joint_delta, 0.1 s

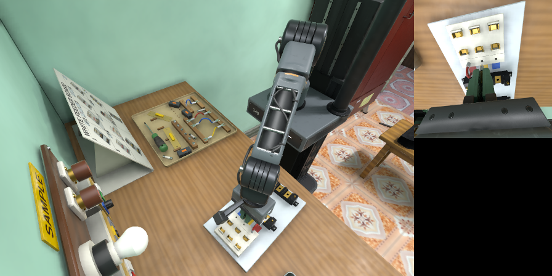R joints -31 49 78 0 53 24, 533 280 881, 0 0 -100, 12 -99 0, 5. Torso joints 498. Base. Camera 796 447 1484, -41 -56 -72, -81 58 0

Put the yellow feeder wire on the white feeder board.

R501518499500482499499 B500500500
